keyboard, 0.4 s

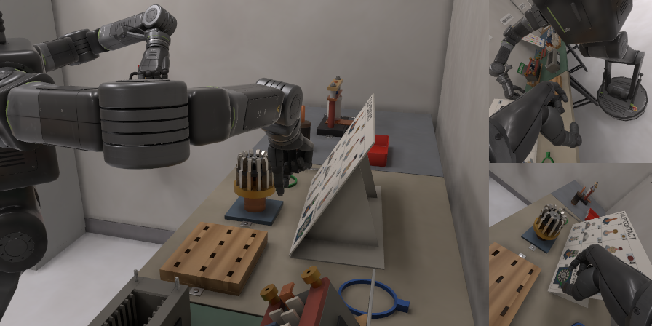R 72 372 853, 1 100 0, 33 0 94, 14, tips 15 27 124, 15 67 126, 6 44 74, -9 40 66, -21 39 60. L -252 278 1202, 0 100 0, 7 0 100, 30, tips 16 -16 107, 16 -78 108, 6 -43 74, -10 -40 66, -21 -39 59. Base. Camera 1430, 0 36 93, 100 1 0

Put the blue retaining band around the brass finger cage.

R> d33 f9 s92 e3 l2 L> a1 s1
